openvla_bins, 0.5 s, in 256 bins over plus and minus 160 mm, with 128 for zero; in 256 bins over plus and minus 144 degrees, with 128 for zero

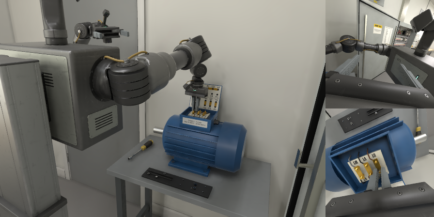R 174 0 1205, -2 94 33, -83 -20 51, 9. L -208 -315 961, 53 36 -77, -85 22 -48, 110. Base. Camera 701, 2 -94 -33

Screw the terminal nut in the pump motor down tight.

128 128 129 128 131 129 56 128 128 128 128 128 128 255 128 128 128
